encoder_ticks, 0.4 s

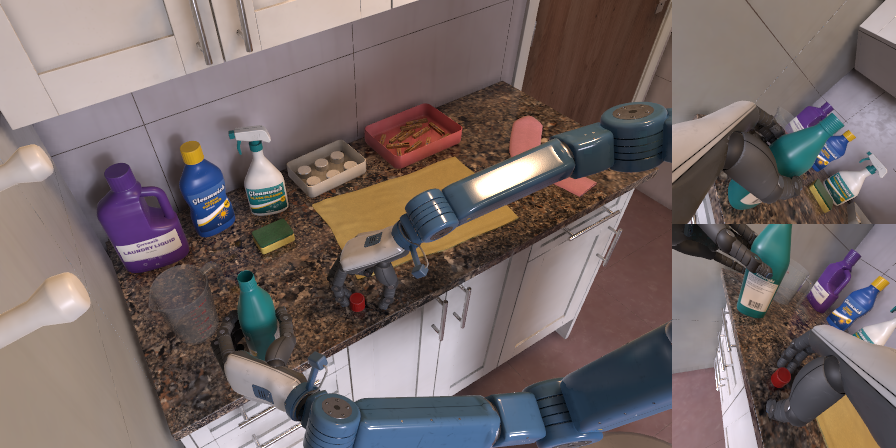R joints 71 -20 -94 61 -131 50 -133, 632 486 939, -4 9 -100, 69 72 3, 62, tips 22 24 177, 33 107 178, 8 107 178, -14 57 94, -30 55 84. L joints 16 5 66 103 54 -65 24, 632 727 1052, 90 -41 -18, -41 -91 1, 67, tips 22 -22 177, 29 -110 178, 6 -110 178, -18 -109 173, -39 -112 155. Torso joints 489. Camera 31 828 1861, 64 -31 -70, -50 -86 -7
2850,1825,978,2738,557,2617,534,62,22,24,177,33,107,178,8,107,178,-14,57,94,-30,55,84,2230,2100,2801,3216,2668,1313,2322,67,22,-22,177,29,-110,178,6,-110,178,-18,-109,173,-39,-112,155,489

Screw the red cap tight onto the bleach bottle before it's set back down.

2856,1831,972,2752,582,2612,417,48,22,30,177,33,99,178,8,99,178,-14,57,95,-30,55,85,2230,2100,2801,3216,2668,1314,2322,48,23,-49,173,29,-95,176,6,-103,177,-18,-104,172,-39,-107,155,489
